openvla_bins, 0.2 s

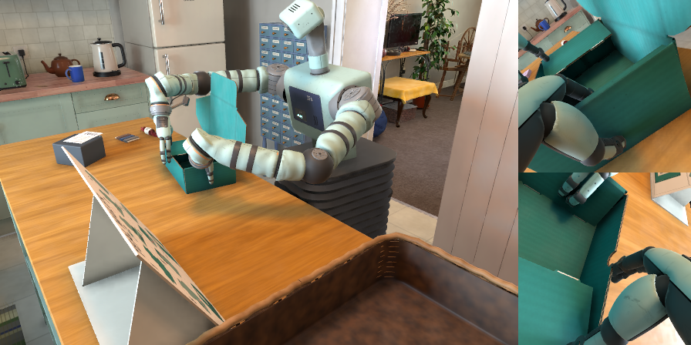R -286 -67 1237, -1 79 62, 9 61 -78, 81, tips 14 -8 103, 18 83 106, 4 89 106. L -147 18 1151, 17 77 62, 47 49 -74, 20, tips 13 -26 103, 18 -58 106, 3 -59 105. Base. Camera 522, -1 -91 -41

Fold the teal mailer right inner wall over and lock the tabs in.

128 128 128 128 128 128 243 128 128 128 128 128 128 128 128 128 129 129 127 129 126 129 15 128 127 128 128 129 127 128 129 127 128 128 128
